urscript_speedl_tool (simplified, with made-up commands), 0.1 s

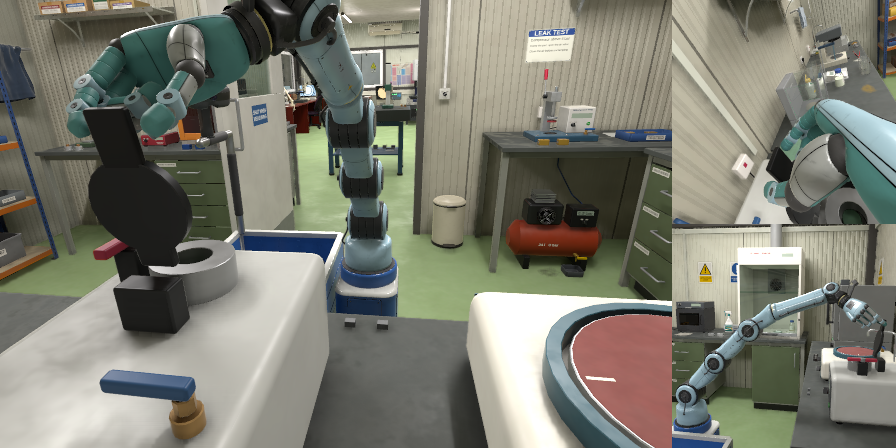R -192 27 356, -14 57 -81, -99 0 17, 32, tips 18 21 148, 18 90 150, 8 52 88, -12 48 78, -25 46 71. Camera 434, -1 35 94, 100 4 0

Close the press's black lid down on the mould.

speedl(in_tool([0.000, 0.000, 0.000, 0.00, 0.00, 0.00]), a=5)
rq_move(201)
set_thumb([0.000, 0.000, 0.000])
set_index([0.000, 0.000, 0.000])
set_middle([0.000, 0.000, 0.000])
set_ring([0.000, 0.000, 0.000])
set_little([0.000, 0.000, 0.000])
